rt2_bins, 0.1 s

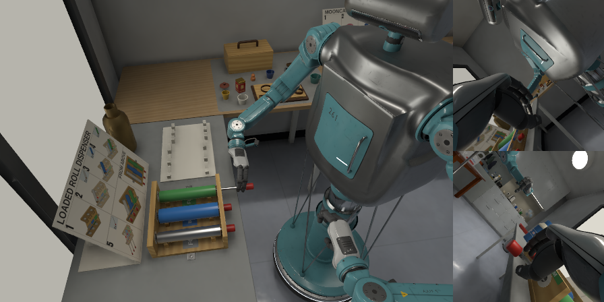R 394 -122 827, 30 51 -81, 19 80 57, 34, tips 15 22 124, 21 71 126, 4 71 126. L 286 199 962, -12 -61 -78, 20 76 -62, 38, tips 15 -21 125, 21 -73 125, 4 -73 125. Base. Camera 650 472 1660, -24 -66 -71, -93 37 -4

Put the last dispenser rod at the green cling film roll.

0 121 130 128 126 125 124 190 128 129 128 128 126 128 128 126 128 128 128 128 128 128 128 154 128 128 128 128 128 128 128 128 128 128 128 128
